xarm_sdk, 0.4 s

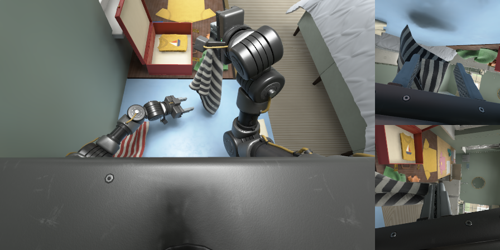R 541 -80 1329, 91 24 -35, 31 20 93, 2. L 544 -3 915, 47 -75 -47, 85 52 1, 60. Base. Head 0 66. Camera 109 0 1617, 41 0 -91, 0 -100 0
right.set_servo_cartesian([541.2, -79.7, 1329.0, 110.8, 6.1, 107.0])
right.set_gripper_position(12)
left.set_servo_cartesian([544.1, -3.5, 914.7, 179.2, 62.0, 120.9])
left.set_gripper_position(460)
base.move(0.0, 0.0, 0.0)
head.move(-0.1, 66.1)

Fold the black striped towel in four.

right.set_servo_cartesian([541.3, -79.8, 1329.0, 110.7, 6.1, 107.0])
right.set_gripper_position(10)
left.set_servo_cartesian([542.4, -21.2, 904.3, 179.3, 66.6, 127.1])
left.set_gripper_position(352)
base.move(-0.1, 0.0, 0.0)
